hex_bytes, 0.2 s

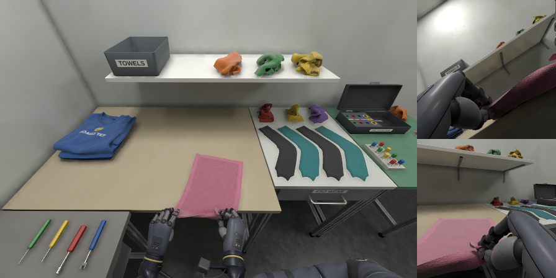R 47 604 241, -32 61 73, 54 -51 67, 1, tips 15 39 124, 21 53 126, 3 57 127, -13 47 122, -28 49 109. L -126 619 255, 19 41 89, -9 91 -40, 0, tips 14 -40 124, 22 -51 126, 2 -47 124, -12 -47 122, -28 -49 109. Base. Head 0 43. Camera 645, 0 68 73, 100 0 0

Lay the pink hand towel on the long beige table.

7C17CA7D57DD8087B5FFF800800800800800800800800800800800800800800800800800800800800800FFF800800800800800800800800800800800800800800800800800800800800
